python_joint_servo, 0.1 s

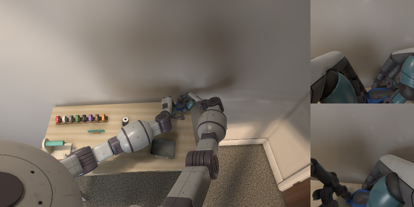R joints 59 15 -24 28 88 -63 -31, 849 -154 19, -26 67 -70, 93 36 -1, 33, tips 22 21 153, 22 95 155, 8 54 93. L joints 44 3 -52 69 -29 -59 99, 825 -116 34, 49 -22 -84, -81 -49 -34, 0, tips 30 -55 100, 26 -61 154, 9 -55 93. Torso joints 556. Base. Camera 45 -230 1171, 56 17 -82, 27 -96 -1
right.servo_j([1.028, 0.260, -0.421, 0.482, 1.538, -1.094, -0.542])
right.gripper.move(0.033)
right.move_thumb(0.022, 0.021, 0.153)
right.move_index(0.022, 0.095, 0.155)
right.move_middle(0.008, 0.054, 0.093)
left.servo_j([0.763, 0.045, -0.916, 1.213, -0.504, -1.026, 1.733])
left.gripper.move(0.000)
left.move_thumb(0.030, -0.055, 0.100)
left.move_index(0.026, -0.061, 0.154)
left.move_middle(0.009, -0.055, 0.093)
torso.move(0.556)
base.move(0.000, 0.000, 0.000)

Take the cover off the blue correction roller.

right.servo_j([1.032, 0.258, -0.419, 0.471, 1.539, -1.098, -0.560])
right.move_thumb(0.022, 0.020, 0.153)
right.move_index(0.021, 0.095, 0.155)
left.servo_j([0.763, 0.045, -0.916, 1.212, -0.504, -1.026, 1.732])
left.move_index(0.026, -0.059, 0.153)
